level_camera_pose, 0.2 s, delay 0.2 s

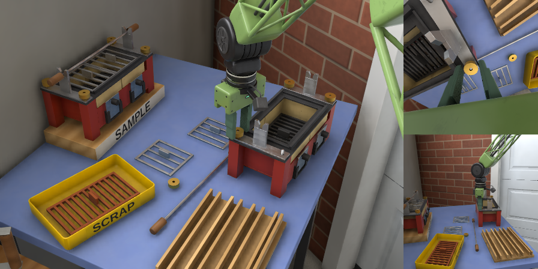R 88 672 892, 0 100 0, -75 0 -66, 34. Base. Camera 797, 1 60 80, 100 -1 0
R522668473500600500425500434034 B500500500

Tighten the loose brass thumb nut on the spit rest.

R522668473500600500428500430000
